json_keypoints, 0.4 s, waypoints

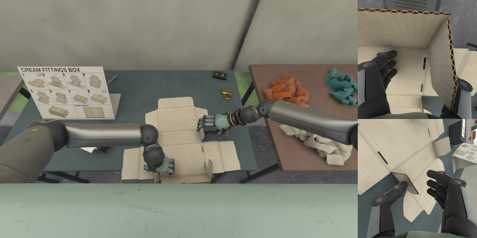R 474 -124 889, 3 74 -67, 29 64 71, 42, tips 0 -31 145, 23 29 147, 0 29 147, -23 29 147. L 294 89 819, 0 0 -100, -4 100 0, 91, tips 0 54 145, 23 -51 146, 0 -55 146, -23 -54 146. Base. Head 0 60. Camera 120 -1 1613, 50 0 -87, 0 -100 0
{"right": {"points": [470.7, -213.2, 969.1, 464.7, -143.9, 866.6, 482.7, -104.7, 910.6], "thumb": [0.0, -30.7, 145.0], "index": [23.0, 28.6, 146.5], "middle": [0.0, 28.5, 146.6], "ring": [-23.0, 29.1, 146.7]}, "left": {"points": [293.2, 89.6, 939.3, 291.3, 144.6, 819.1, 296.2, 33.5, 819.6], "thumb": [0.0, 54.0, 144.6], "index": [23.0, -50.8, 145.9], "middle": [0.0, -54.9, 146.0], "ring": [-23.0, -54.1, 145.9]}, "base": [0.0, 0.0, 0.000], "head": [0.001, 1.048]}

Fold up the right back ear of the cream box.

{"right": {"points": [486.4, -197.5, 974.3, 470.7, -143.7, 864.4, 482.9, -100.1, 898.6], "thumb": [0.0, -27.2, 144.5], "index": [23.0, 26.7, 146.5], "middle": [0.0, 26.6, 146.6], "ring": [-23.0, 26.6, 146.7]}, "left": {"points": [296.3, 90.2, 951.4, 295.2, 146.8, 832.1, 300.6, 37.0, 830.6], "thumb": [0.0, 53.1, 145.6], "index": [23.0, -51.1, 146.7], "middle": [0.0, -53.8, 146.5], "ring": [-23.0, -52.3, 146.4]}, "base": [-0.1, 0.5, 0.000]}
